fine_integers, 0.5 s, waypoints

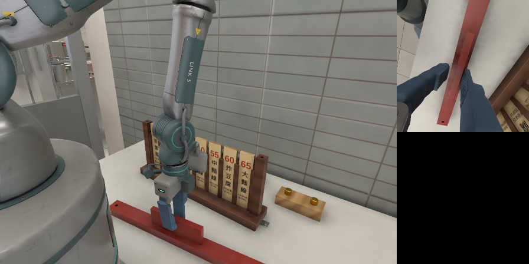R 339 -9 79, 1 0 -100, 91 42 0, 30. Base. Camera 102 -425 534, 54 74 -40, 80 -60 0
33928,-932,7876,16828,26481,49,2980,0,0,0

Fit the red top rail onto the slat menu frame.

33490,-1096,5108,16855,26520,138,0,19,100,0
